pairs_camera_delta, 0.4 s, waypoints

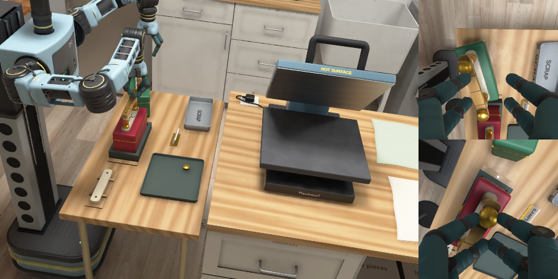R -274 -174 1615, -9 78 62, 92 -18 36, 18, tips 19 -17 131, 19 17 131, -19 6 127, -19 -6 127. L -253 -368 1794, -9 79 61, 99 15 -5, 44, tips 19 30 131, 19 -30 131, -19 -30 131, -19 30 131. Base. Camera 1090, 9 -78 -61

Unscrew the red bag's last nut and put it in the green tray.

R: position x=+6 y=-3 z=+5 rotation rx=+2.6 ry=-23.5 rz=-18.5 grip=-13 thumb thumb_x=+0 thumb_y=-1 thumb_z=+0 index index_x=+0 index_y=+1 index_z=+0 middle middle_x=+0 middle_y=+1 middle_z=+0 ring ring_x=+0 ring_y=-1 ring_z=+0 | L: position x=-1 y=-1 z=-1 rotation rx=+0.2 ry=+0.4 rz=+0.2 grip=-1 thumb thumb_x=+0 thumb_y=+0 thumb_z=+0 index index_x=+0 index_y=+0 index_z=+0 middle middle_x=+0 middle_y=+0 middle_z=+0 ring ring_x=+0 ring_y=+1 ring_z=+0 | base forward=+0 left=+0 turn_left=+0.0
